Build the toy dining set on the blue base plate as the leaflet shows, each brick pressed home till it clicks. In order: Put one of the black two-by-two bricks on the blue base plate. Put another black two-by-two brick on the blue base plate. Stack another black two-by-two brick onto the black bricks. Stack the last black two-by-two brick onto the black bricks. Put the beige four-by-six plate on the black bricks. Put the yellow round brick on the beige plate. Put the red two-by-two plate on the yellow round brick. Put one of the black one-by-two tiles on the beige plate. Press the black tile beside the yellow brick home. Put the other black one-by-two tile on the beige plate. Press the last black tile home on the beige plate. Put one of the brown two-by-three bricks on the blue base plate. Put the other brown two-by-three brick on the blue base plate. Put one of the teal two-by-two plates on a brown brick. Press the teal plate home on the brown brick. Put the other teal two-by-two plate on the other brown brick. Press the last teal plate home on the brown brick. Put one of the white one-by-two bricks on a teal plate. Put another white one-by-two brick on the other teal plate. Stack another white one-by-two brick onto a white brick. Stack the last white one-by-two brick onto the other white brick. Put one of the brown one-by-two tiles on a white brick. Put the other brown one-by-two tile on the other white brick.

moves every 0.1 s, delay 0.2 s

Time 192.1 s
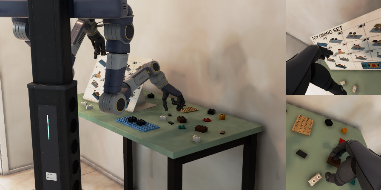C514 R537643769499600510599500513042t515518624i524576625m506575625r490541566l479539559e467617696 L443587826500600500472500404096t515512623i521394624m504394625r487393622l472396602e401600778

R546499523503517499500
R545500523503517499500
R545501524503517499500
R545502524503517498500
R544503523503517498500
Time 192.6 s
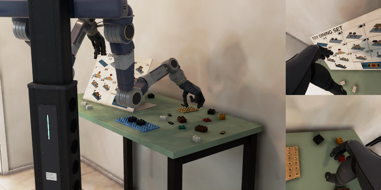C514 R563644782503599515598500480042t515518624i524576625m506575625r490541566l479539559e483617721 L443587826500600500472500404096t515512623i521394624m504394625r487393622l472396602e401600778

R539504521503515498500
R532506517503512498500
R519509510502508499500
R507510504
R501506500
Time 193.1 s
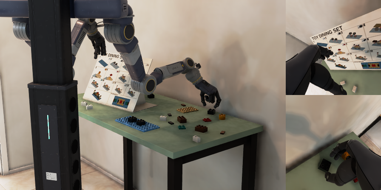C514 R586647794509598518589500454042t515518624i524576625m506576625r490541566l479539559e499606741 L443587826500600500472500404096t515512623i521394624m504394625r487393622l472396602e401600778

R498501499500500499500
R498500499
hold
R499500500
R499502501
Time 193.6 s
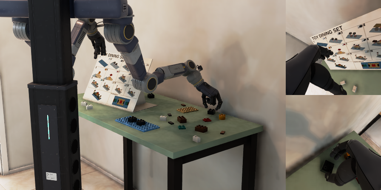C514 R587649794510598518588500453042t515518624i524576625m506576625r490541566l479539559e501605742 L443587826500600500472500404096t515512623i521394624m504394625r487393622l472396602e401600778

R499506501
R499508501
R499509500
R499506499t501508499i500496499m500496499r500500499l500500499
R499503499t500502500i500497500m500498500r500499500l500500501
